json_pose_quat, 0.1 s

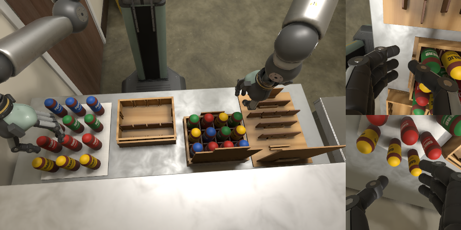R 649 -273 213, 22 18 -96, -59 81 1, 48, tips 0 -33 145, 23 32 146, 0 32 146, -23 32 146. L 525 354 158, -17 0 -98, 98 -2 -17, 14, tips 0 17 145, 23 -15 147, 0 -15 147, -23 -15 147. Base. Camera 832 68 769, -39 4 -92, 8 100 1
{"right": {"position": [0.649, -0.273, 0.213], "rotation": [0.135, -0.307, 0.941, 0.050], "gripper": 0.048, "thumb": [0.000, -0.033, 0.145], "index": [0.023, 0.032, 0.146], "middle": [0.000, 0.032, 0.146], "ring": [-0.023, 0.032, 0.146]}, "left": {"position": [0.525, 0.354, 0.158], "rotation": [0.061, -0.711, -0.698, 0.063], "gripper": 0.014, "thumb": [0.000, 0.017, 0.145], "index": [0.023, -0.015, 0.147], "middle": [0.000, -0.015, 0.147], "ring": [-0.023, -0.015, 0.147]}, "base": [0.000, 0.000, 0.000]}

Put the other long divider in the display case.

{"right": {"index": [0.023, 0.032, 0.147], "middle": [0.000, 0.032, 0.147], "ring": [-0.023, 0.032, 0.147]}, "left": {"position": [0.527, 0.407, 0.148], "rotation": [0.062, -0.710, -0.698, 0.062], "thumb": [0.000, 0.017, 0.144], "middle": [0.000, -0.016, 0.147], "ring": [-0.023, -0.016, 0.147]}}
